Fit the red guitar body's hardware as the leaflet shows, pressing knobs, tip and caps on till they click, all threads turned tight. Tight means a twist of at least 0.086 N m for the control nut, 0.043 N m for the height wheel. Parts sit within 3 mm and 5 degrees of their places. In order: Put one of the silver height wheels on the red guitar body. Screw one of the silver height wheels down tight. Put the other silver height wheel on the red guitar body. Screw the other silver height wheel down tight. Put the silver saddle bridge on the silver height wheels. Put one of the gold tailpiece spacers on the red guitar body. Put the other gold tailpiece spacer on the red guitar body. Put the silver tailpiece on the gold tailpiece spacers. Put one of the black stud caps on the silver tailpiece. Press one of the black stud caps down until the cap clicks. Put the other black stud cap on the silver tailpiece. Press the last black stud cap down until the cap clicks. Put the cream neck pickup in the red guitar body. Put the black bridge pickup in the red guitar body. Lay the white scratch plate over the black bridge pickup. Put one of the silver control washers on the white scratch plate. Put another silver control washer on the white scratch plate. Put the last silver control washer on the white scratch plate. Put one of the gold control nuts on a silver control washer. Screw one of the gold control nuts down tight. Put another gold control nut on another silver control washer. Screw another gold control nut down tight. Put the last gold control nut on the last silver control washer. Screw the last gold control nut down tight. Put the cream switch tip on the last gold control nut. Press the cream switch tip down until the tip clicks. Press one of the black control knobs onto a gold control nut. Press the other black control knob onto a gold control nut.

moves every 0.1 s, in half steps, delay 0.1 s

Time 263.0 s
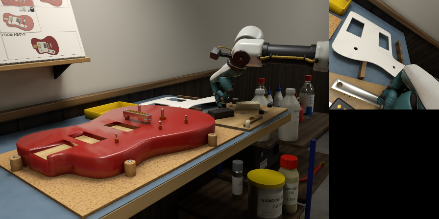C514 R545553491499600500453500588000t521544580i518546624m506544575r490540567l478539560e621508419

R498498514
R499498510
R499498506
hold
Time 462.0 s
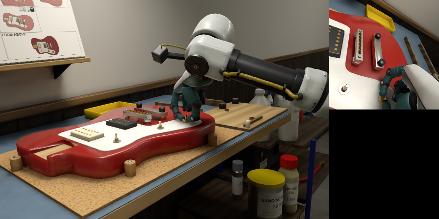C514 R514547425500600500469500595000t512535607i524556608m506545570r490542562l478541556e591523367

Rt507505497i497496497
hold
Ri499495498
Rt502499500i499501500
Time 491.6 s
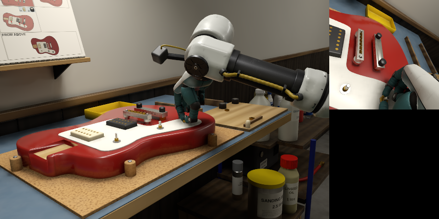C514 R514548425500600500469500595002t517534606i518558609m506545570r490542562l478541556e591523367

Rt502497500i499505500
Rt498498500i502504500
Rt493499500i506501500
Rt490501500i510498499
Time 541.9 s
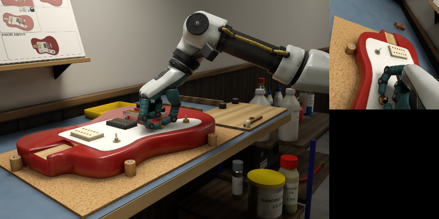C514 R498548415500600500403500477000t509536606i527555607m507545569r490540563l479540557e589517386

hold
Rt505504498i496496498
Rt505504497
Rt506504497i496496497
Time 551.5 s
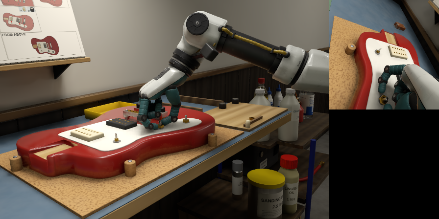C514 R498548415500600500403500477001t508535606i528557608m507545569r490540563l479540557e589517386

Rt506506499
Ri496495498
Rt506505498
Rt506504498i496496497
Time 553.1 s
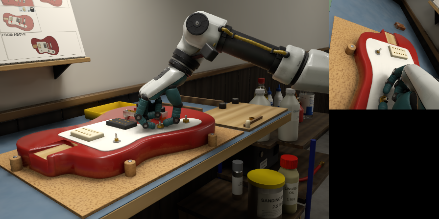C514 R498548415500600500403500477007t514532605i523563608m507545569r490540563l479540557e589517386

Rt493503500i506496500
Rt498504500i500495499
Rt503507499i496493498
Rt505508499i495492498
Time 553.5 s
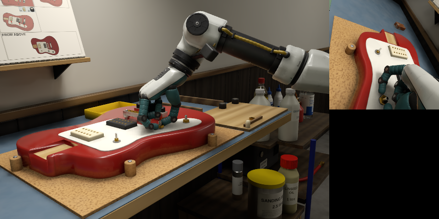C514 R498548415500600500403500477001t508535606i528557608m507545569r490540563l479540557e589517386

Rt506506499
Rt506505498i497495498
Rt507505497i497496497
Rt507505497i496496497
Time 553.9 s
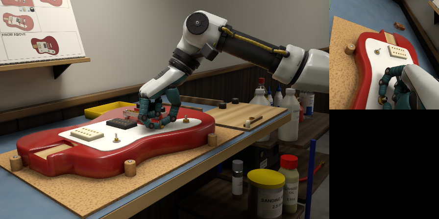C514 R498547415500600500403500477000t509535607i526556609m507545569r490540563l479540557e589517386

Rt508505497i496496497
Rt508505497i496495497
Rt507506496i496495496
Rt506506496
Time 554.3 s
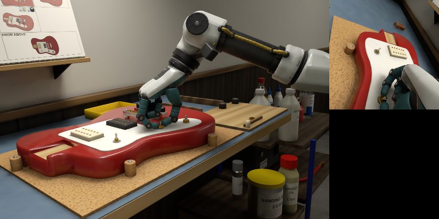C514 R498547415500600500403500477003t515534607i521558609m507545569r490540563l479540557e589517386

Ri499495497
Rt502499500i499501500
Rt502498500i499504500
Rt501497500i500505500
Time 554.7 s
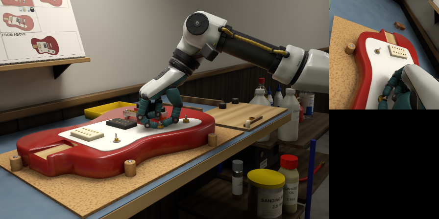C514 R498548415500600500403500477004t519533606i518560608m507545569r490540563l479540557e589517386

Rt497498500i503503500
Rt492500500i507500500
Rt490502500i510497500
Rt491503500i508496500
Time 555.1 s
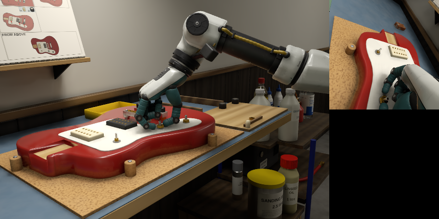C514 R498548415500600500403500477007t513532606i523563609m507545569r490540563l479540557e589517386

Rt496504500i503495499
Rt502506499i498493498
Rt505508498i495492497
Rt506506498
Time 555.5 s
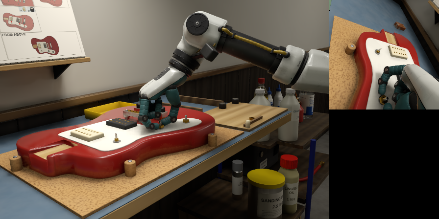C514 R498548415500600500403500477000t508536606i527556608m507545569r490540563l479540557e589517386

hold
Rt506504498i497496498
Rt506504497i496496497
Rt506504497i495496497
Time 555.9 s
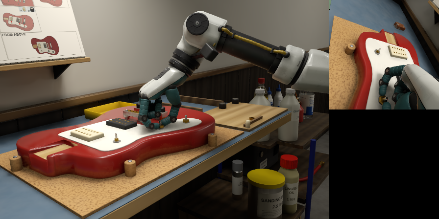C514 R498548415500600500403500477000t511535607i525556608m507545569r490540563l479540557e589517386

Rt506505497
Rt506505497i496496497
Rt506505497i497496498
Rt506505497
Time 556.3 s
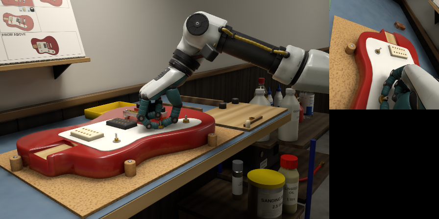C514 R498548415500600500403500477002t515535606i520558608m507545569r490540563l479540557e589517386

Rt503499500i499501500
Rt502498499i499504500
Rt501497499i499505500
Rt499498500i501504500
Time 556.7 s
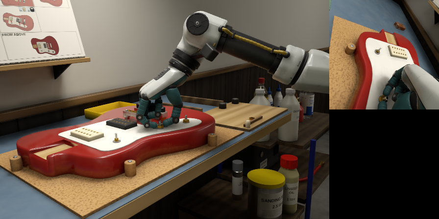C514 R498548415500600500403500477006t519532606i518561608m507545569r490540563l479540557e589517386

Rt495500500i506501500
Rt490501500i509498500
Rt489502500i509496500
Rt494503500i505496499
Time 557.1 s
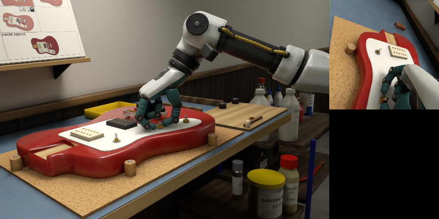C514 R498548415500600500403500477006t511532606i525562608m507545569r490540563l479540557e589517386

Rt500505500i500494499
Rt504507499i496493498
Rt505508498i495492498
Rt506505498i497495498
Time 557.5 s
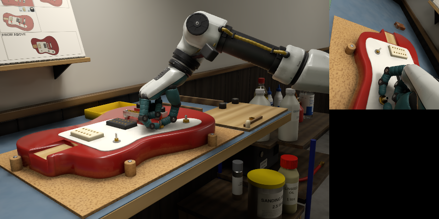C514 R498548415500600500403500477000t508536607i526556608m507545569r490540563l479540557e589517386

hold
Rt506505497i496496497
Rt506505497
Rt507505497i496496497
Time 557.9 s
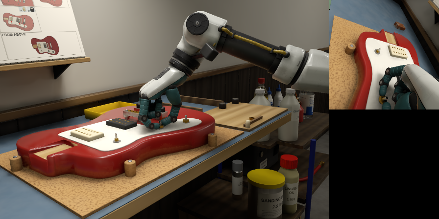C514 R498548415500600500403500477001t511535607i524556609m507545569r490540563l479540557e589517386

Rt507505497i496496497
Rt507505497
Rt506506497i498495497
Ri499495497
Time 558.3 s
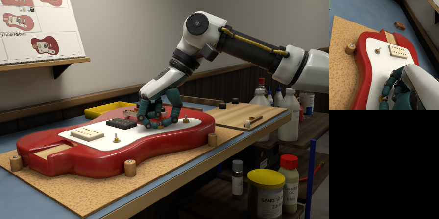C514 R498548415500600500403500477002t517534606i519558609m507545569r490540563l479540557e589517386

Rt502499499i498502499
Rt502498499i499505499
Rt501497499
Rt497498500i504503500
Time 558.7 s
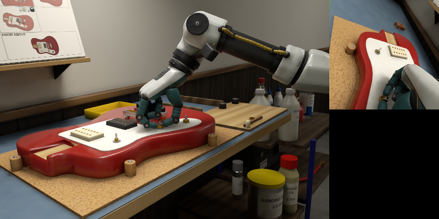C514 R498548415500600500403500477006t519532605i518562608m507545569r490540563l479540557e589517386

Rt492500500i508500500
Rt489502501i510497500
Rt492503500i507496500
Rt497504500i502495500
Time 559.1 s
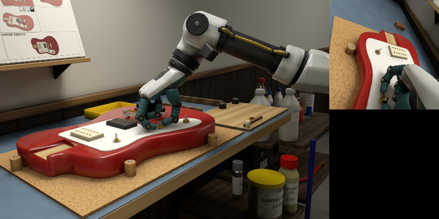C514 R498548415500600500403500477005t508533606i528560608m507545569r490540563l479540557e589517386

Rt502507499i497493499
Rt505508499i495492498
Rt506506499
Rt506505498
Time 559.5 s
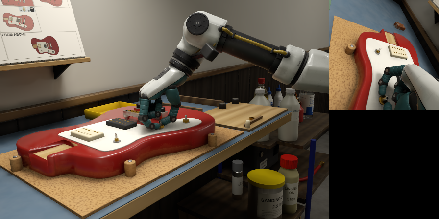C514 R498547415500600500403500477000t508536607i526556609m507545569r490540563l479540557e589517386

Rt506505498i496495497
Rt507504497i496496496
Rt507505497i495496496
Rt508505496
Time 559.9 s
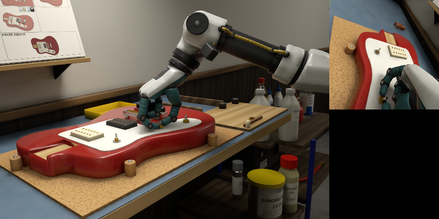C514 R498548415500600500403500477002t512534607i523558609m507545569r490540563l479540557e589517386

Ri497495497
Rt506506497i498494497
hold
Rt502499500i498501500
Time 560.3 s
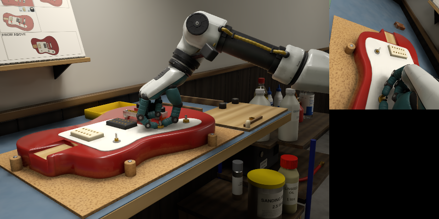C514 R498548415500600500403500477003t517534606i519558609m507545569r490540563l479540557e589517386

Rt502498499i499504499
Ri499505499
Rt498498500i502504500
Rt493500500i506501500
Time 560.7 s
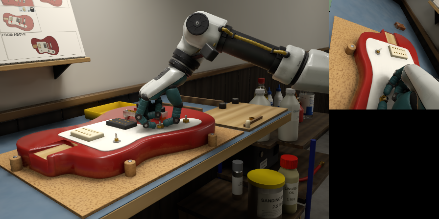C514 R498548415500600500403500477007t519532605i518562608m507545569r490540563l479540557e589517386

Rt490501500i510497500
Rt490502500i509496500
Rt495503500i504495499
Rt501505500i499494499
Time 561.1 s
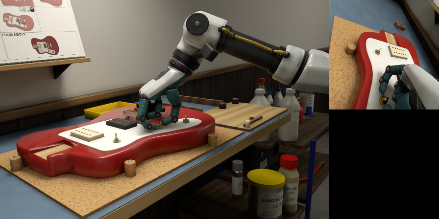C514 R498548415500600500403500477004t507534606i529559608m507545569r490540563l479540557e589517386

Rt505508499i496492498
Rt506506499i495493498
hold
Rt506505497i496496497
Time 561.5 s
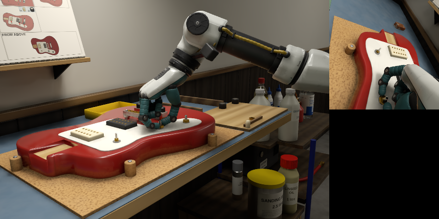C514 R498547415500600500403500477000t509536607i526556608m507545569r490540563l479540557e589517386

Rt506505497
Rt506505497i496496497
Rt507506497
Rt507506497i496495497
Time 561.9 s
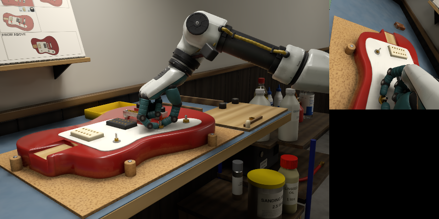C514 R498548415500600500403500477002t514534607i522558609m507545569r490540563l479540557e589517386

Ri497495497
Rt505506497
Rt502500499i498500499
Rt502499499i499503499
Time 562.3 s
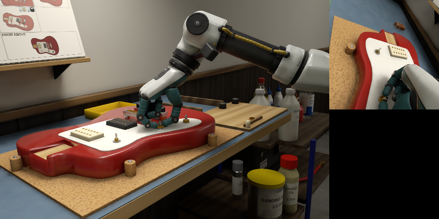C514 R498548415500600500403500477003t517534607i519558609m507545569r490540563l479540557e589517386

Rt502498499i499505500
Rt500498499i501504500
Rt496499500i505502500
Rt491501500i509499500
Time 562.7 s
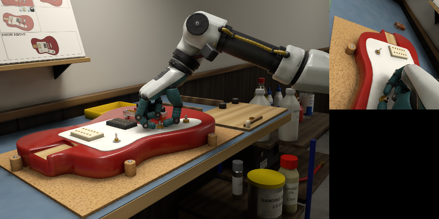C514 R498548415500600500403500477007t518532605i520563608m507545569r490540563l479540557e589517386

Rt489502501i509496500
Rt492503500
Rt498504500i500494499
Rt504507498i497493498
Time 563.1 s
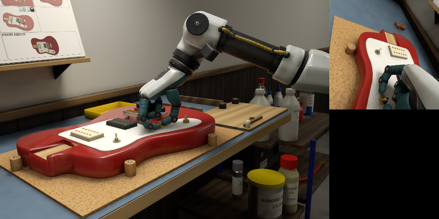C514 R498548415500600500403500477002t507535606i528558608m507545569r490540563l479540557e589517386

Rt506508498i496492498
Rt506505499
Rt506505498i496496498
hold
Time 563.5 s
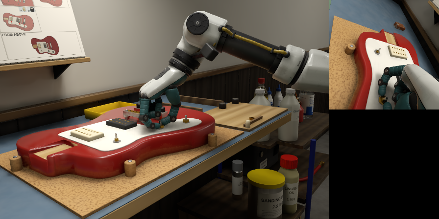C514 R498547415500600500403500477000t510536607i527556609m507545569r490540563l479540557e589517386

Rt506505497i495496497
Rt507505497i496496497
Rt507505497i496496497
Rt507506496
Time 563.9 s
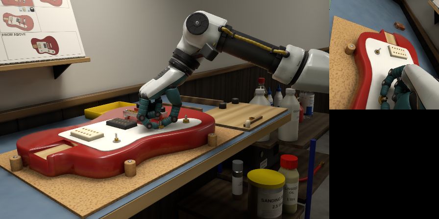C514 R498547415500600500403500477002t513534607i522558609m507545569r490540563l479540557e589517386

Ri498495497
Rt505506497
Rt502499499i498501499
Rt502498499i499504499
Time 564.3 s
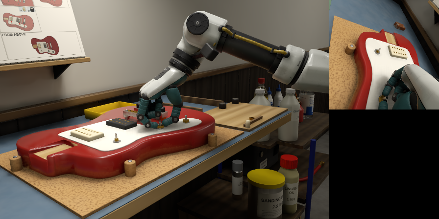C514 R498548415500600500403500477003t518534606i518558609m507545569r490540563l479540557e589517386

Rt501498499i500505499
Rt497499500i503504500
Rt493500500i507500500
Rt489501500i509497500
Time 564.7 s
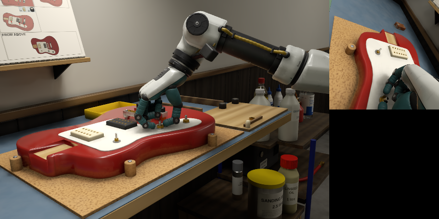C514 R498548415500600500403500477007t516532605i522563608m507545569r490540563l479540557e589517386

Rt491502500i508496500
Rt496503500i503495499
Rt502506500i498493499
Rt505508499i495492498
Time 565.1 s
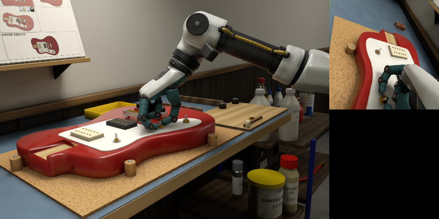C514 R498548415500600500403500477001t508535606i528557607m507545569r490540563l479540557e589517386

Rt506506499
hold
Ri497496497
Rt506505497i496496497
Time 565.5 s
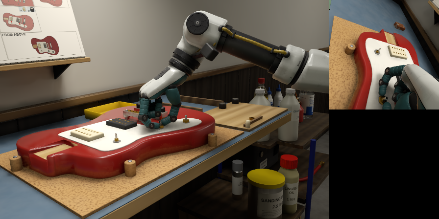C514 R498547415500600500403500477000t510536607i526556608m507545569r490540563l479540557e589517386

Rt507505497i496496497
Rt507505497i495496497
Rt507506497
Ri497495497
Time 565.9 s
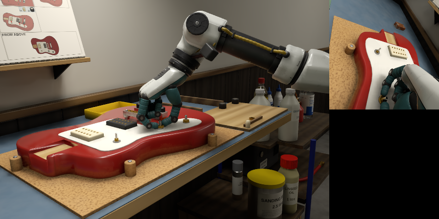C514 R498547415500600500403500477002t515534607i520558609m507545569r490540563l479540557e589517386

Rt505506497
Rt503500499i499500499
Rt503499499i499503499
Rt502498499i499505500
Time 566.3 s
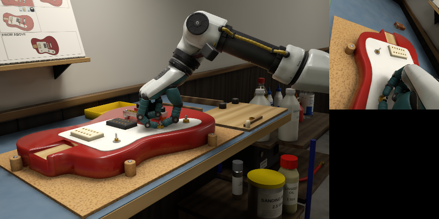C514 R498548415500600500403500477004t519533606i518559608m507545569r490540563l479540557e589517386

R500498496t499498499i501504500
Rt494499500i505502500
Rt490501501i509498500
Rt489502501i509496500
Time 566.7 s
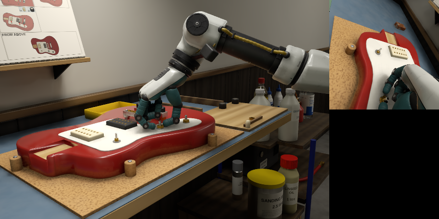C514 R498548415500600500403500477007t513532606i523563608m507545569r490540563l479540557e589517386

Rt493503500i505495500
Rt500505499i500494499
Rt504507498i496493498
Rt506508498i496493497
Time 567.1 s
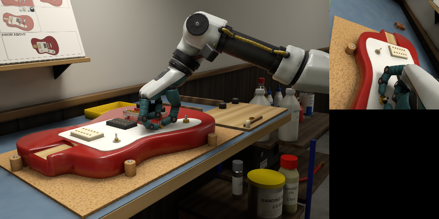C514 R498548415500600500403500477000t508536606i527555607m507545569r490540563l479540557e589517386

Rt506505498i497496498
hold
Rt506504498i496496498
Rt507505497i496496497
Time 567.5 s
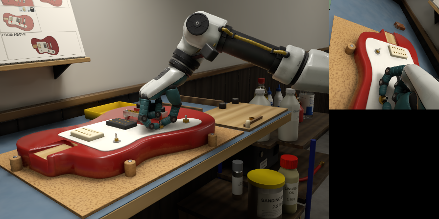C514 R498548415500600500403500477001t510535607i525556608m507545569r490540563l479540557e589517386

Rt507505497i496496497
Rt507505497i496495497
Rt506506497
Rt505506497i498495497
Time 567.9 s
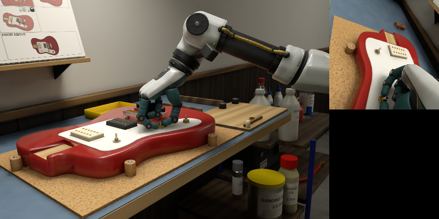C514 R498548415500600500403500477002t516534606i520558609m507545569r490540563l479540557e589517386

hold
Rt503499499i499502499
Rt503498499i499505499
Rt501498500i500505500
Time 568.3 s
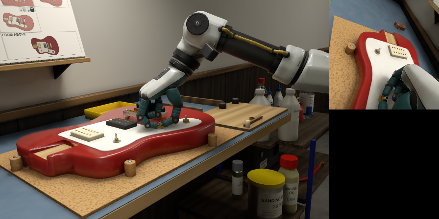C514 R498548415500600500403500477005t519533606i518560608m507545569r490540563l479540557e589517386

Rt496499500i503503500
Rt491500500i508499500
Rt489502500i510497500
Rt492503500i507496500
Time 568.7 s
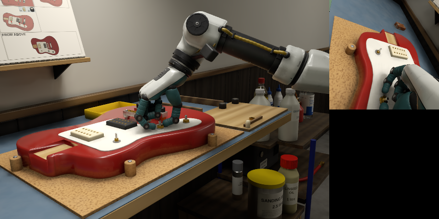C514 R498548415500600500403500477006t511532606i526562608m507545569r490540563l479540557e589517386

Rt497504500i502495500
Rt503506499i497493498
Rt505507498i495492497
Rt506506499
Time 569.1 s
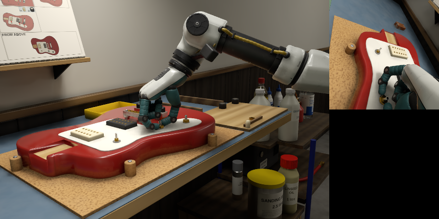C514 R498548415500600500403500477000t509536606i527556608m507545569r490540563l479540557e589517386

Rt506505498
Ri496496498
Rt506505497
Rt507505497i496496497
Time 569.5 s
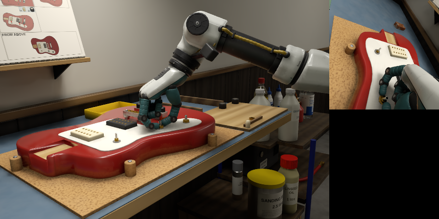C514 R498548415500600500403500477001t511535607i525557609m507545569r490540563l479540557e589517386

Ri496496497
Rt507506496i496495497
Ri497495497
Rt505506497
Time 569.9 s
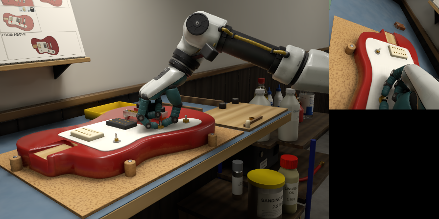C514 R498548415500600500403500477003t517534607i519558609m507545569r490540563l479540557e589517386

Rt502500499i499501499
Rt502498499i499504499
Ri499505500
Rt499498499i502504500
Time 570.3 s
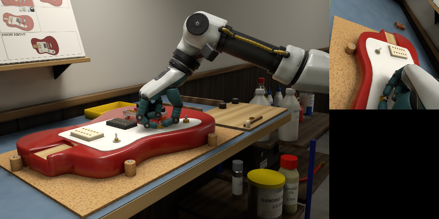C514 R498548415500600500403500477006t519532606i518562608m507545569r490540563l479540557e589517386

Rt494500500i507501500
Rt490501500i510497500
Rt490502500i509496500
Rt494503500i503495500
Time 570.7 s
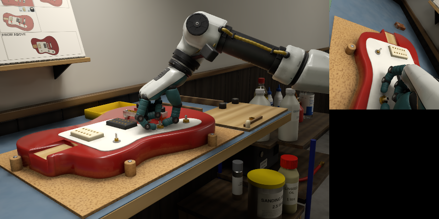C514 R498548415500600500403500477005t509533605i528561608m507545569r490540563l479540557e589517386

Rt500505500i498494499
Rt504508499i495492498
Rt506506499
hold
